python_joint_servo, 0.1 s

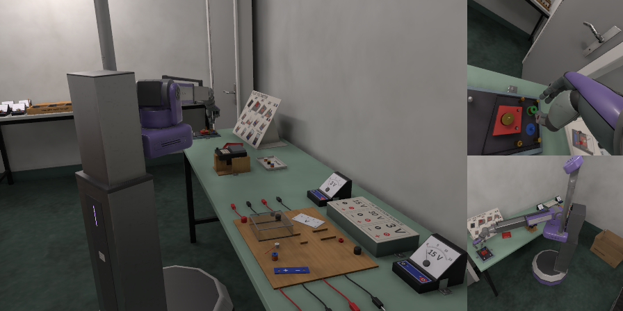R joints -34 81 284 -1 -44 2, 764 495 79, 0 0 -100, 84 54 0, 25, tips 15 28 122, 23 67 123, 6 67 123, -9 30 75, -18 32 66. Torso joints 696. Base. Camera -778 -1274 606, 67 68 -31, 71 -71 -4
arm.servo_j([-0.591, 1.419, 0.284, -0.022, -0.771, 0.037])
arm.gripper.move(0.025)
arm.move_thumb(0.015, 0.028, 0.122)
arm.move_index(0.023, 0.067, 0.123)
arm.move_middle(0.006, 0.067, 0.123)
arm.move_ring(-0.009, 0.030, 0.075)
arm.move_little(-0.018, 0.032, 0.066)
torso.move(0.696)
base.move(0.000, 0.000, 0.000)

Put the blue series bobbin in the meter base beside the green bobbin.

arm.servo_j([-0.591, 1.418, 0.284, -0.022, -0.770, 0.037])
arm.gripper.move(0.026)
arm.move_thumb(0.015, 0.027, 0.122)
arm.move_index(0.023, 0.068, 0.123)
arm.move_middle(0.006, 0.068, 0.123)
arm.move_ring(-0.009, 0.031, 0.077)
arm.move_little(-0.018, 0.032, 0.071)
